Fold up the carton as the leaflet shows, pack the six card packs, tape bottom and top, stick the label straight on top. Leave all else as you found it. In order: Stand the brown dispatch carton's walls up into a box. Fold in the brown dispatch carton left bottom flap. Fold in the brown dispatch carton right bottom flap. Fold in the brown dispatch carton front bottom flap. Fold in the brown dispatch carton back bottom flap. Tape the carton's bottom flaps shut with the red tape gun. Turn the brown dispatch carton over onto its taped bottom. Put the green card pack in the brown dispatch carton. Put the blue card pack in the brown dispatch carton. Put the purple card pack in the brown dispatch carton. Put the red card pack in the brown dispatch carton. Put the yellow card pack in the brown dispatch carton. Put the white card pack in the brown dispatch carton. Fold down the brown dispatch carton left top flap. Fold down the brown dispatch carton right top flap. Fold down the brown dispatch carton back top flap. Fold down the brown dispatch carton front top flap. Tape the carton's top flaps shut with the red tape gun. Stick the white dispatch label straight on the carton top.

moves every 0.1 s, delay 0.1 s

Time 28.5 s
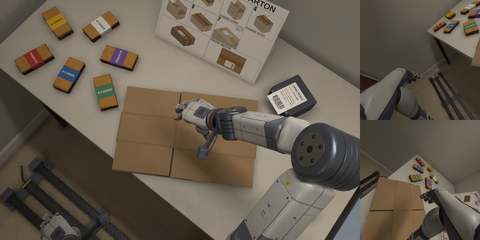C570 R512767345500600500423500563096t515488623i521606624m504606625r487607622l472604602e563654294 L425776275500600500577500437096t515512623i521394624m504394625r487393622l472396602e381723205

hold
B501500498
B502500494
B504500488
B507500481
B510500475
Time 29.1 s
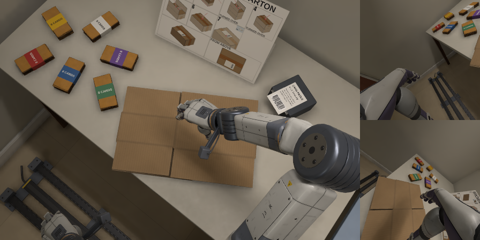C570 R514767346500600500424500565096t515488623i521606624m504606625r487607622l472604602e564654294 L426776277500600500576500435096t515512623i521394624m504394625r487393622l472396602e381723208

B513501469
B515501463
B518501457
B521502452
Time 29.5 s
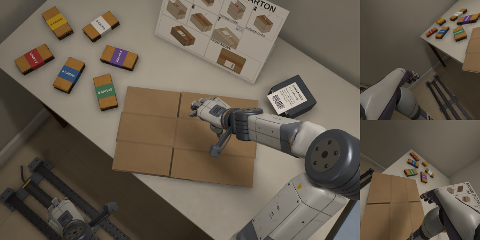C570 R524767347500600500430500571096t515488623i521606624m504606625r487607622l472604602e569654291 L430776286500600500570500429096t515512623i521394624m504394625r487393622l472396602e379723222

B524504447
B527505442
B530506437
B532509433
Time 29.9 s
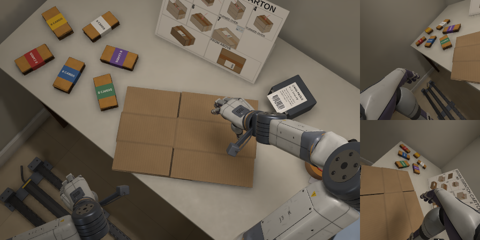C570 R539767347500600500442500581096t515488623i521606624m504606625r487607622l472604602e576654284 L438776302500600500558500419096t515512623i521394624m504394625r487393622l472396602e377723246

B534511428
B536513426
B538517423
B539521420
